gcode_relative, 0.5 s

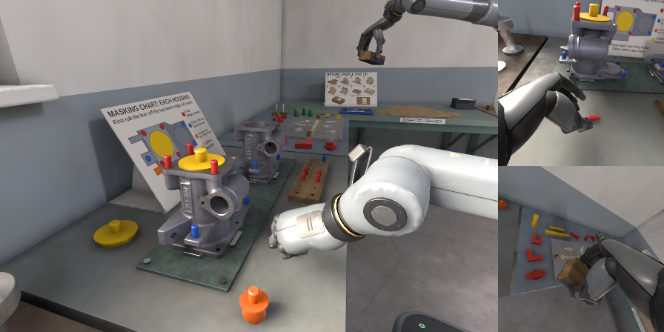R 519 -360 379, 0 -1 -100, 94 -34 0, 42, tips 16 15 124, 26 73 124, 6 73 124, -15 73 121. L 385 448 63, 27 -57 -77, -81 -57 14, 33, tips 17 -18 125, 26 -78 127, 6 -58 117, -13 -40 67. Base. Camera 197 835 367, 57 -74 -36, -80 -61 -2

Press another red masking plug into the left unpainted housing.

T1 G91 G1 X0.0 Y0.0 Z0.0 A0.0 B0.0 C0.0 S26.8
T2 G91 G1 X0.0 Y0.0 Z0.0 A0.0 B0.0 C0.0 S71.1
T2 M100 (thumb) -0.2 19.9 -3.7
T2 M100 (index) 1.4 -17.1 -3.6
T2 M100 (middle) 0.0 6.8 -29.5
